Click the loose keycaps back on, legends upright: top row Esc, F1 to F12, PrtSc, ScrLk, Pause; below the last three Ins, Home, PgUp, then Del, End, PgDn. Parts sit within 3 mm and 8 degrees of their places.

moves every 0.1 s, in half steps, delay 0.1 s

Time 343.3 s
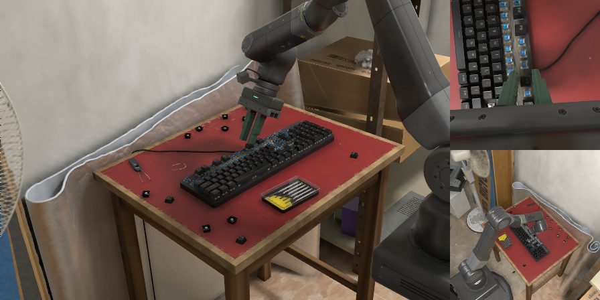C530 R505667551463588469435500576020e562551511

hold
hold
hold
hold
R500502500
R502506501
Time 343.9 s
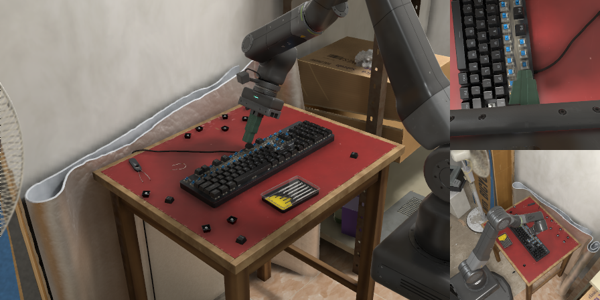C530 R505667551463588469435500576000e562551511

R503512499
R501520498
R501520498
R501520498
R501516498
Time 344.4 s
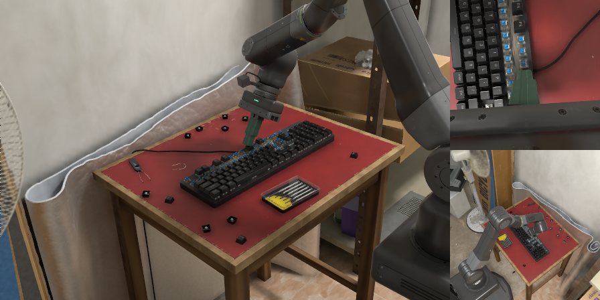C530 R505669551463587469435500576000e561552513

R499504497
R499494497
R499482497
R501478498
hold
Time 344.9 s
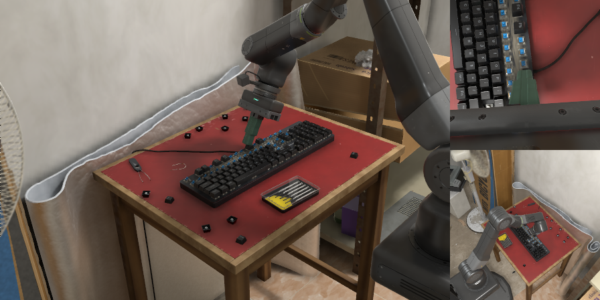C530 R505667551463588469435500576000e562551511

hold
hold
R493494517509498489527
R486490539521498476500
R475492563533498462500
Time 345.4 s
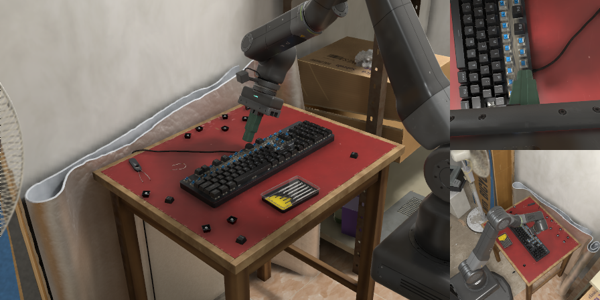C530 R504666554468591472435500576001e560551510

R470498578542498451500
R466504588547498447500
R465508589550498447500
R466514590550498447500
R467518589549498448500
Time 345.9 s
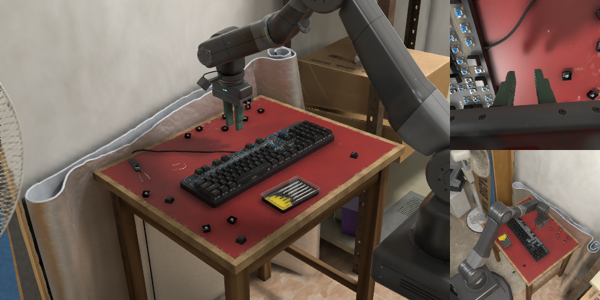C530 R495666575513599511433501574027e540566511

R473520573540498457500
R480518552530498469500
R494510527518498483500
hold
hold
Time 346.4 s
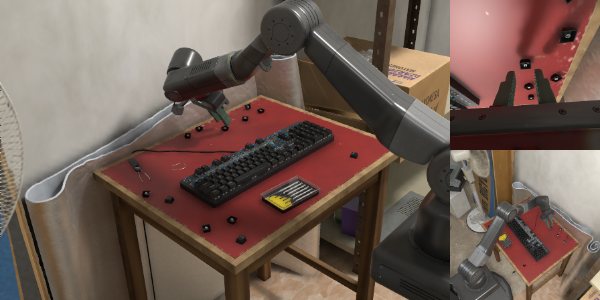C530 R490671589539585536432500574027e529581513

hold
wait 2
R502500501
R503500502
hold
hold
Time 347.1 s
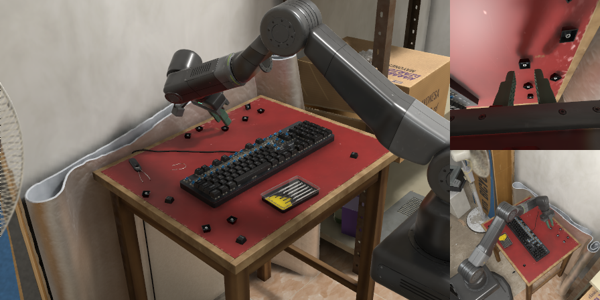C530 R490671590539585536432500573027e529581513

hold
R503512499500502500500
R502524501
R502526501498502499500
R502520501500502500500
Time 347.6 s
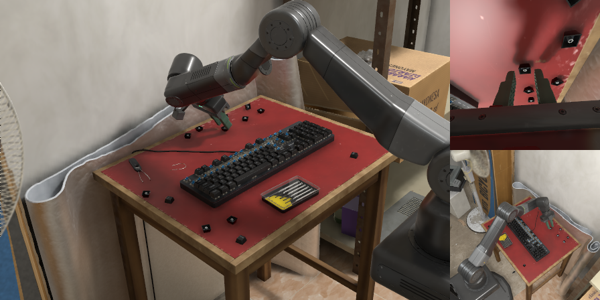C530 R490675590540585536433500574027e528583514

R502510501
R503502499
hold
hold
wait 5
R501498498500502500488
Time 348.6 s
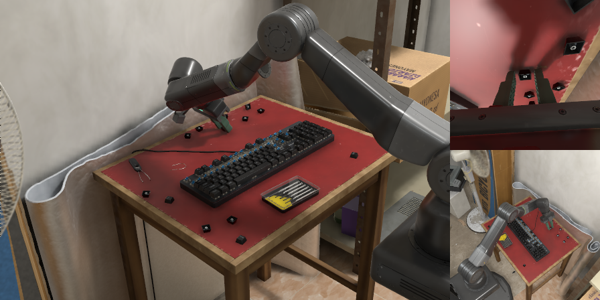C530 R490676590540585536433500575027e527584515

hold
hold
hold
hold
hold
R501496498497500505500
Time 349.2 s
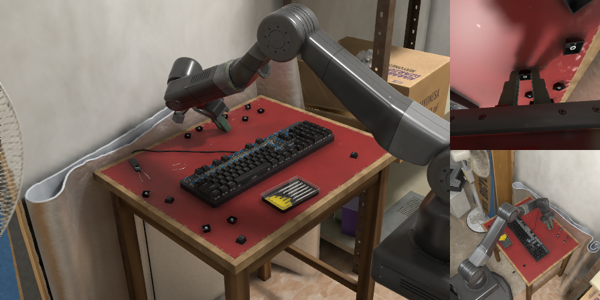C530 R490676590540585535434500575018e527584515

R503490495491500511500
R509486489481500521500
R515486481470500535500
R518488476460500546500
R518492473457500551500
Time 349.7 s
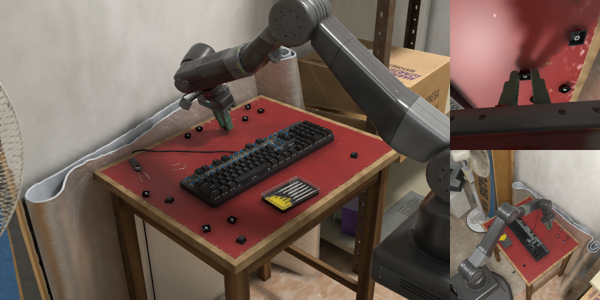C530 R493674587518597516434500575018e537574517

R518496473454500551500
R518496473454500551500
R519496474454500551500
R519498474456500552500
R517502475458500549500
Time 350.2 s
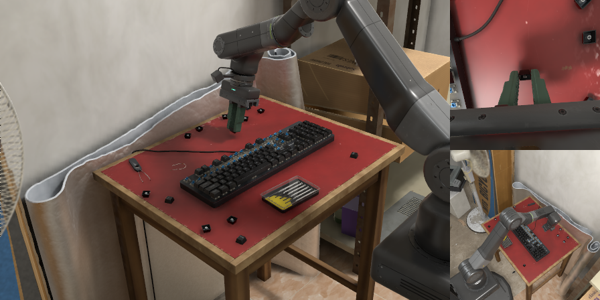C530 R497674580472593475434500575018e553567526

R515508477462500542500
R512510482472498532500
R507510490484498516500
R502506494494500506500
hold
